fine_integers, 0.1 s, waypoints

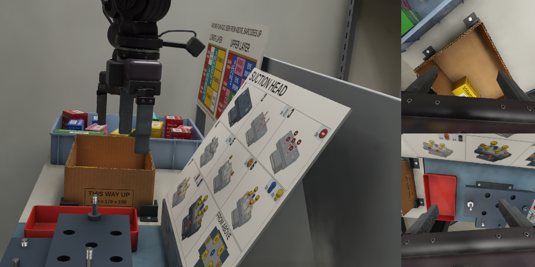R 408 -349 220, 0 0 -100, 0 -100 0, 110. L 476 76 144, 1 0 -100, 65 -76 0, 108. Base. Camera 228 -1131 409, 34 91 -22, 94 -33 9
40826,-34852,22005,-31402,5,38,11000,47591,7622,14391,-29472,-10840,-130,10793,0,0,0

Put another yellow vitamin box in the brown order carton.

40818,-34897,22011,-31414,7,20,11000,49087,14027,14427,-30552,-7278,-131,10793,32,-54,1
